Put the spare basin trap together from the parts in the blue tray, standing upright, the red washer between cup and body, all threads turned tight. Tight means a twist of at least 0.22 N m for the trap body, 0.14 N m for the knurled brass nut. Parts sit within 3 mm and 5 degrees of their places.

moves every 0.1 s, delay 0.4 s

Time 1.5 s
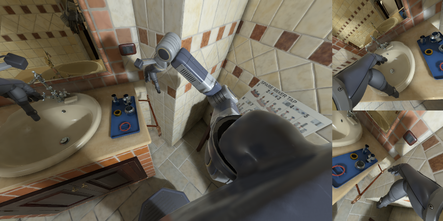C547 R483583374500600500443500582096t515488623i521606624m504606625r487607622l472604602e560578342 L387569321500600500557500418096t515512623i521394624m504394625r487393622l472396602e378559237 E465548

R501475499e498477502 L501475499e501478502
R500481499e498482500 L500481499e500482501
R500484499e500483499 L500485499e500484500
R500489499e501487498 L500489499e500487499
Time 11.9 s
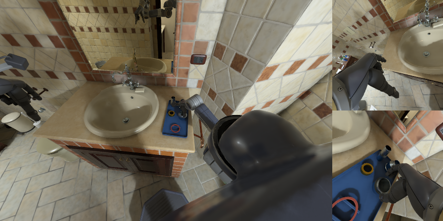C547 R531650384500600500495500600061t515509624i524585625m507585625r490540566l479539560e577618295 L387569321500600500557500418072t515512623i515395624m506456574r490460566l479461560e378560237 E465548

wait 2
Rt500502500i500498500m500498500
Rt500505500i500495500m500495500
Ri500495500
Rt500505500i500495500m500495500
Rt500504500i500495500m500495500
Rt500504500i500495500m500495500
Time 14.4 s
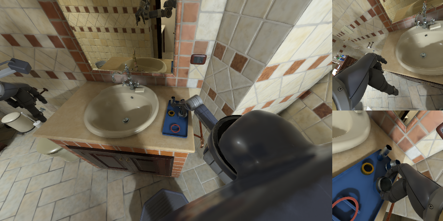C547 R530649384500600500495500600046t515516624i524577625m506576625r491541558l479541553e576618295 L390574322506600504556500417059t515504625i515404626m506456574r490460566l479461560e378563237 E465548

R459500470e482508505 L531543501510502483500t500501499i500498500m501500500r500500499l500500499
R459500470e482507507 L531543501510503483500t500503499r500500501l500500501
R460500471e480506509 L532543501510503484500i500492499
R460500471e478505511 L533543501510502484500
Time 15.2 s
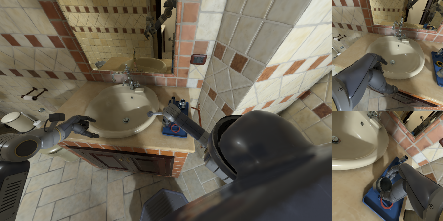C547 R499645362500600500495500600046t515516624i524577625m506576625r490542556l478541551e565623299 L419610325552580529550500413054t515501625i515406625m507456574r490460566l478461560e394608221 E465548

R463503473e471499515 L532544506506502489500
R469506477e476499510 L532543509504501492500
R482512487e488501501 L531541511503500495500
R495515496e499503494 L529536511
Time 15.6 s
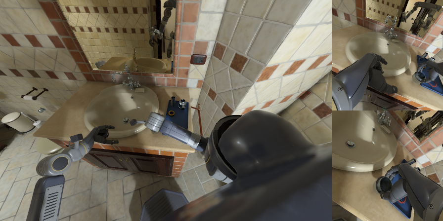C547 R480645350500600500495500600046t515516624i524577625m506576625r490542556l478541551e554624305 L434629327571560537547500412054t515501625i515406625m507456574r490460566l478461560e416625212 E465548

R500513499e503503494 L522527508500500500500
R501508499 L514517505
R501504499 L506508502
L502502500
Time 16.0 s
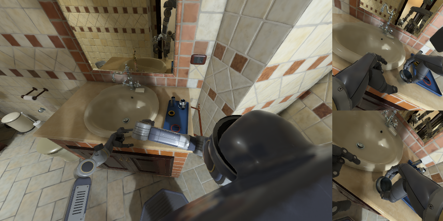C547 R470649343500600500495500600046t515516624i524577625m506576625r490542556l478541551e545624309 L448647332577550539546500411054t515501625i515406625m507456574r490460566l478461560e431631211 E465548

hold
hold
hold
hold
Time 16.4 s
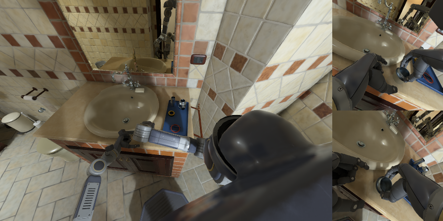C547 R469653343500600500495500600046t515516624i524577625m506576625r490542556l478541551e546625306 L453653334577550539545500411054t515501625i515406625m507456574r490460566l478461560e432631212 E465548

L500498498
hold
L501499498
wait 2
Rt500511499m501495499r500501500
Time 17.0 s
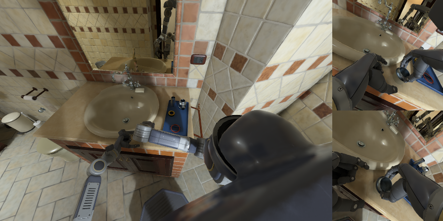C547 R470653343500600500495500600046t515516624i524577625m506576625r490542556l478541551e546625306 L453653334577550539546500411054t515501625i515406625m507456574r490460566l478461560e432631212 E465548

Rt500505500i500498500m500498500
Rt500499500i500501500m500501500r500499500
Rt500498500i500502500m499502500r500499500
Rt500497500i500503500m500503500
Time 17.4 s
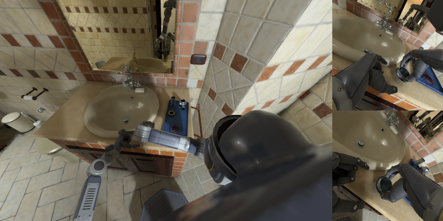C547 R470653343500600500495500600046t515516624i524577625m506576625r490542556l478541551e546625306 L453653334577550539546500411054t515501625i515406625m507456574r490460566l478461560e432631212 E465548

Rt500496500i500504500m500504500
R500499499t500492500i500509500m500509500r500499502l500499502
Rt500492500i500509500m500509500r500499506l501498505
Ri500506500l500499504
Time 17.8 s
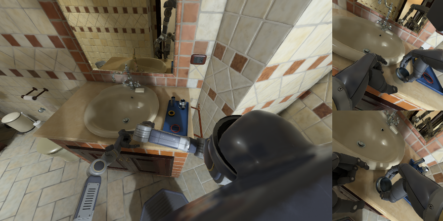C547 R470653343500600500495500600050t515514625i524578625m506578626r490542556l478541551e546625306 L453653334577550539546500411054t515501625i515406625m507456574r490460566l478461560e432631212 E465548

hold
Rr500500502l500500502
Rr500500502
R501498499r500500502
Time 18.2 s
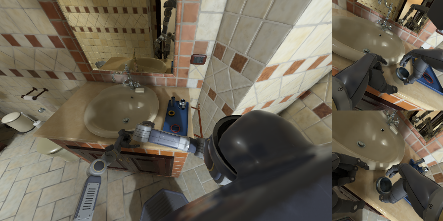C547 R469653343500600500495500600067t515506625i524588625m506588626r490541560l479540554e546625307 L453653334577550539546500411054t515501625i515406625m507456574r490460566l478461560e432631212 E465548

R502491499t500501500r500500502l500500502
R503482500r500500502
R515483505
R533492510500499500500l501500501e525502487
R544501514e535504476
R547506516500499500500e537502471
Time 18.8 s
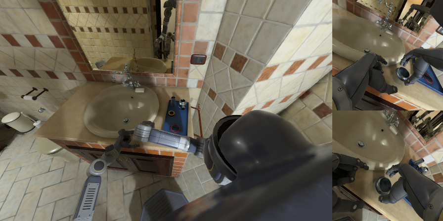C547 R470651343500600500495500600069t515504625i524588625m506589626r490541564l478540557e545625307 L453653334577550539546500411054t515501625i515406625m507456574r490460566l478461560e432631212 E465548

R548508516500499500500e537497473
R548508517500499500500l500499501e539492479
R548508516500499499500e539487482
R547508516500499499500e540481487
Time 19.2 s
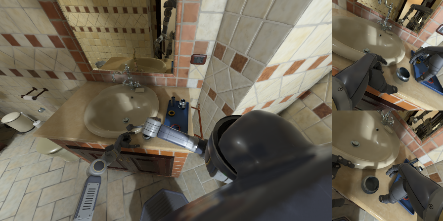C547 R482647347500600500494500600069t515505625i524588625m506589626r490541566l479540559e555625302 L453653334577550539546500411054t515501625i515406625m507456574r490460566l478461560e433631212 E465548

R540507513e539476496
R531506510500500500500e533475502
R519503506e522480505
R508500502e512488506
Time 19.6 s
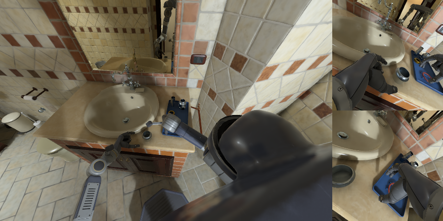C547 R502651354500600500492500600069t515505625i524588625m506589626r490541566l479539560e571622292 L453653334577550539546500411054t515501625i515406625m507456574r490460566l478461560e432631212 E465548

Re505494505
R499499499
hold
hold
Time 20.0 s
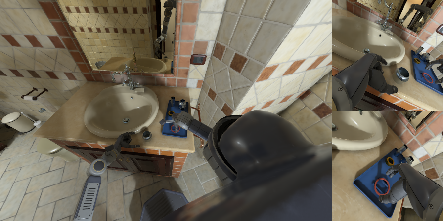C547 R515654359500600500491500600069t515505625i524588625m506589626r490541566l479539560e585613291 L453653334577550539546500411054t515501625i515406625m507456574r490460566l478461560e432631212 E465548

R500507498e504495504
R500515498e507491508
R500517499500499500500e506492507
R500514499e504494505
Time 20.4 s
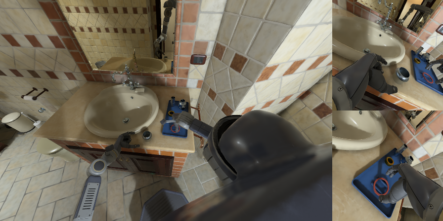C547 R516654359500600500491500600069t515505625i524588625m506589626r490541566l479539560e586611293 L453653334577550539546500411054t515501625i515406625m507456574r490460566l478461560e432631212 E465548

R500507499e503494506
R500502499e503494507
Re502496505
hold
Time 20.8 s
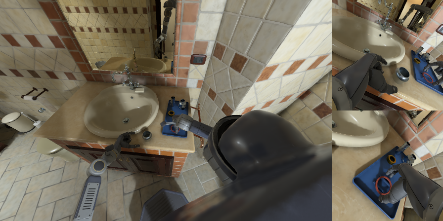C547 R516659359500600500491500600069t515505625i524588625m506589626r490541566l479539560e588608295 L453653334577550539546500411054t515501625i515406625m507456574r490460566l478461560e432631212 E465548

hold
Rt500503500i500495500m500495500
hold
Rt500503500i500495500m500495500
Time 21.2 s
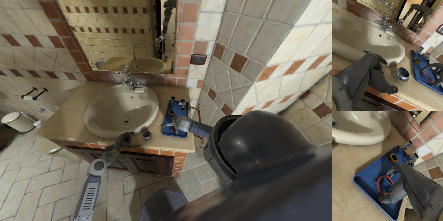C547 R516661359500600500490500600069t515505625i524588625m506589626r490541566l479539560e589606297 L453653334577550539546500411054t515501625i515406625m507456574r490460566l478461560e432631212 E465548

Rt500503500i500495500m500495500
Rt500498500i500495500m500495500
Rt500501500i500499500m500499500
Rt501507500m500499499r500500498l500501498
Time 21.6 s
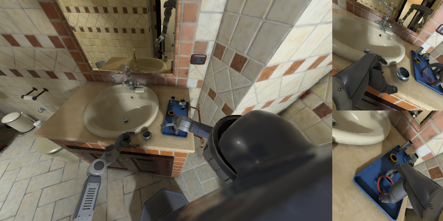C547 R516661359500600500490500600062t515507625i524584625m506585626r490541566l479539560e589606297 L453653334577550539546500411054t515501625i515406625m507456574r490460566l478461560e432631212 E465548

Rr500500497l501500497
Ri500498500m500498499l501500497
Rt500505500i499496500m500497500r500500497l501500497
Rm500496500r500500497
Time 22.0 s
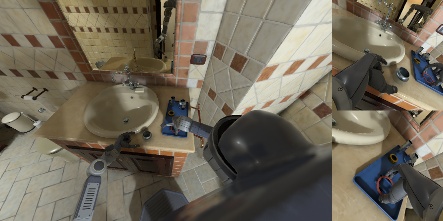C547 R516661359500600500490500600062t515505625i524582625m506582626r490541566l479539560e589606297 L453653334577550539546500411054t515501625i515406625m507456574r490460566l478461560e432631212 E465548

Rl500501498
hold
R500494498t500506500i500497500r499501498l500501499
R499486498
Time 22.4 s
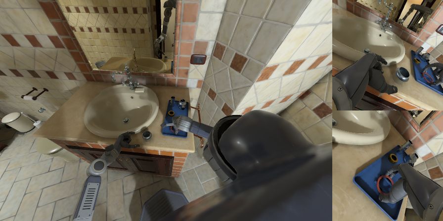C547 R516661359500600500490500600060t515508625i524583625m506583625r490541562l479539556e589606297 L453653334577550539546500411054t515501625i515406625m507456574r490460566l478461560e432631212 E465548

R494480497
R484480493
R472483489500499500500
R460487485500498501500e474513522
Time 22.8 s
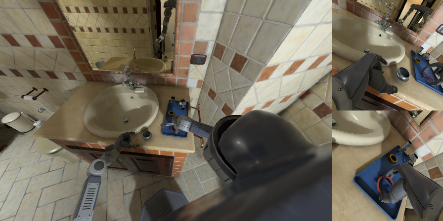C547 R516660359500600500490500600060t515507625i523582625m506583625r490541560l479540554e589605297 L453653334577550539546500411054t515501625i515406625m507456574r490460566l478461560e432631212 E465548

R454490482500498501500e466515525
R452490481500498500500e460516524
R452490481500498500500e457514523
R453490482500498501500e455511522
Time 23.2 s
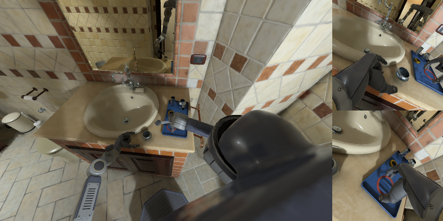C547 R507652356500600500489500599060t515507625i524582626m506583626r490541559l479540554e586607302 L453653334577550539546500411054t515501625i515406625m507456574r490460566l478461560e432631212 E465548

R454491482500498501500e455508520
R456493483500498501500e457504518
R467500487500498501500
R483509493t499506500l500500499
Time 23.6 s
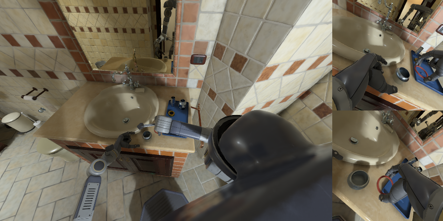C547 R486648349499600499486501599060t515507625i524582626m506583626r490541559l479540554e569613312 L453653334577550539546500411054t515501625i515406625m507456574r490460566l478461560e432631212 E465548

R495511497
R500506498
hold
hold
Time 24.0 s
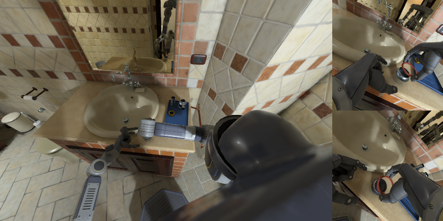C547 R470647343498600499484501599060t515507625i524582626m506583626r490541559l479540554e552616319 L453653334577550539546500411054t515501625i515406625m507456574r490460566l478461560e433631212 E465548

hold
R500503499
R500506500
R501507500
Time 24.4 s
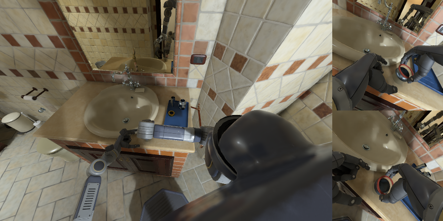C547 R469649343498600499484501599060t514507625i524582626m506583626r490541559l478540553e551617318 L453653334577550539546500411054t515501625i515406625m507456574r490460566l478461560e432631212 E465548

R501506499
R500506499
R500506499
R500506499
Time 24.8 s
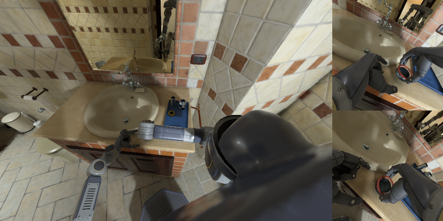C547 R469651343498600499484501599060t514507625i524582626m506583626r490541559l478540553e552617318 L453653334577550539546500411054t515501625i515406625m507456574r490460566l478461560e432631212 E465548

R500506499
hold
hold
hold
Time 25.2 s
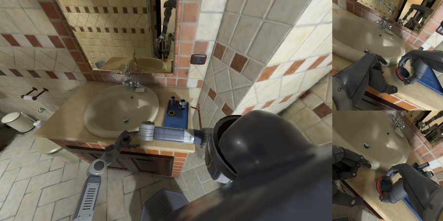C547 R469654343498600499484501599060t514507625i524582626m506583626r490541559l478540553e552618317 L453653334577550539546500411054t515501625i515406625m507456574r490460566l478461560e432631212 E465548

Rt500503500i500499500m500499500
Rt501500500i500499500m500499500
Rt500498500i500502500m500501500
Rt500497500i500503500m500503500
Rt500497500i500504500m500504500
Rt500498500
Rt500501500i500503500m500503500r500499503l500500502
Rt500501500r500499505l500500503
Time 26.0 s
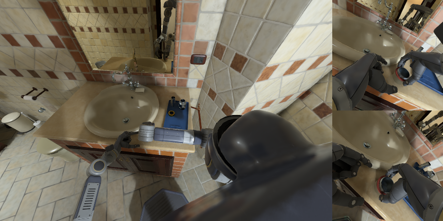C547 R469655343498600499484501599062t515506625i524583626m506583626r490541559l478540553e553618316 L453653334577550539546500411054t515501625i515406625m507456574r490460566l478461560e432631212 E465548

R501499499i500502500l500500503
R501498499r500500504l500500503
R500492499t501500500 L501500499
R500481499r500500502e495494510 L503501500
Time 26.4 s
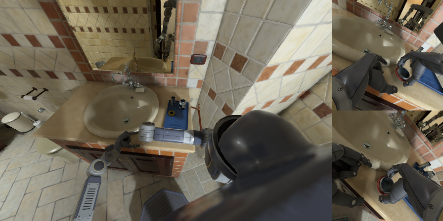C547 R469655343498600499484501599068t514504625i524587626m506587626r490541559l478540554e553618316 L453653334577550539546500411054t515501625i515406625m507456574r490460566l478461560e432631212 E465548

R505471504l501500501 L505502501
R513464512500499499500 L505502502
R522468522500497499500l501499501 L506502502
R530481532500496500500e529487502 L507503502
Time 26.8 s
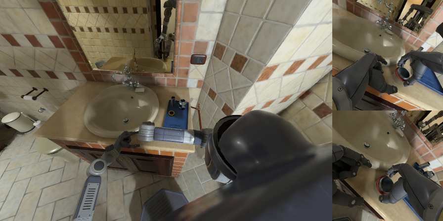C547 R469654343498600499484501599069t515505625i524589626m506588626r490540565l478540558e552618316 L453653334577550539546500411054t515501625i515406625m507456574r490460566l478461560e432631212 E465548

R535491537500496500500e535487497 L508504503
R536494538501495499500e534488494 L508504503
R536495538501495500500l500500501e530488492 L507503502
R536495539500496500500e527488493 L506503502
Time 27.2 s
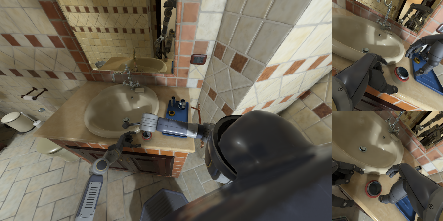C547 R474640348499600499482501598069t515505625i524589626m506588626r490540566l479540559e555614321 L455654335577550539545500411054t515501625i515406625m507456574r490460566l478461560e432631213 E465548

R535495538500496500500e523487495 L507504502
R535495538501496500500e520487496 L507504502
R536495538501496500500e517486498 L507503502
R536495538500495499500e514486500 L507502503
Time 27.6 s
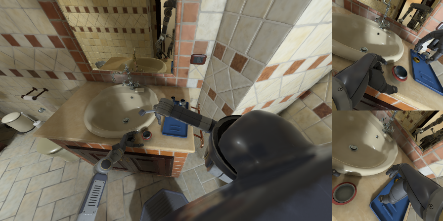C547 R489637365499600499475500597069t515505625i524589626m506588626r490540566l479539559e570608318 L458656336577550539545500411054t515501625i515406625m507456574r490460566l478461560e431631214 E465548

R535495538501495500500e511486503 L508502502
R535495538501496500500e509486505 L507502502
R535495537501496500500e506485507 L507501502
R535494538501495500500 L507500502
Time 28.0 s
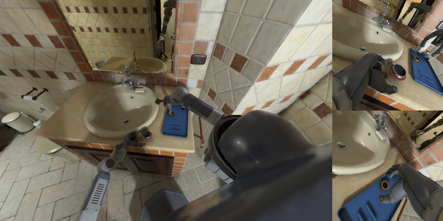C547 R505636382499600499469501595069t515505625i524589626m506588626r490540566l478539560e579602316 L461658338577550539546500411054t515501625i515406625m507456574r490460566l478461560e430631216 E465548

R532499534501496499500 L506500502
R526508527501497499500 L505499501
R517515518 L503499501
R508518507500499500500 L502499500
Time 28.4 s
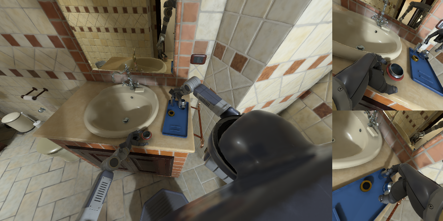C547 R521634400499600499462500593069t515505625i524589626m506588626r490540566l478539560e583596318 L465659340577550539545500411054t515501625i515406625m507456574r490460566l478461560e429631218 E465548

R501514500
R499506498
hold
R500499498
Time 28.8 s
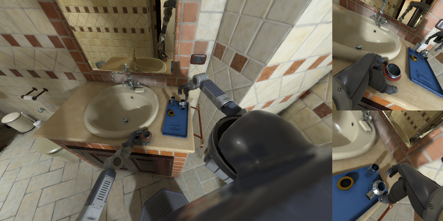C547 R532637412500600500458500591069t515505625i524589626m506588626r490540566l478539560e582593321 L467659341577550539546500411054t515501625i515406625m507456574r490460566l478461560e429630219 E465548

hold
hold
hold
hold
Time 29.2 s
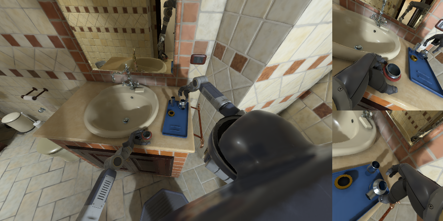C547 R533641413500600499457500590069t515505625i524589626m506588626r490540566l478539560e581595321 L467659341577550539546500411054t515501625i515406625m507456574r490460566l478461560e429630219 E465548

hold
R499499498
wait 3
R499503499t500508500i500492500m500495500 Lt500496500i500505500
R499508499t500510500i500491500
R499510499t500504500i500496500m500495500 Lt500496500i500505500
R500510499t500503500i500497500m500495500e499501500 Lt500496500i500505500
R500508499t500502500m500498500l501500499 Li500505500
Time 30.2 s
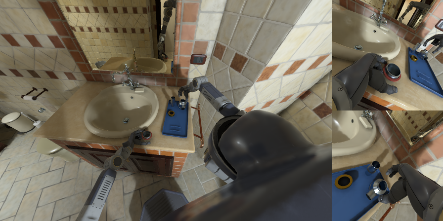C547 R533641413500600500457500590068t515505625i524589626m506588626r490540566l478539560e581595321 L467659341577550539546500411054t515501625i515406625m507456574r490460566l478461560e429630219 E465548

R500505499t500511499i499494499m500495499r500500498l501500498 L500499499t500496500i500505500
R499503498t500501500i500499500m500498500r501500500l500499500 Lt500497500i500505500
Rr500500501 Lt500497500i500505500
Rr500500501l500500501 Lt500497500i500505500
